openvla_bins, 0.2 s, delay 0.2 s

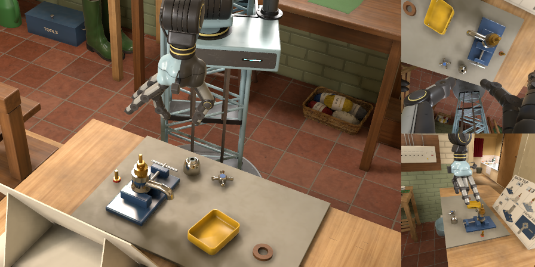R -48 -48 1531, -4 78 62, -98 -15 13, 54, tips 0 -40 175, 30 124 157, 0 38 178, -30 124 157. Base. Camera 1144, 4 -78 -63

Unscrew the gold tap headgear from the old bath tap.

112 135 115 125 185 173 91 128 128 128 128 128 128 128 128 128 128 128 128 128 128 128
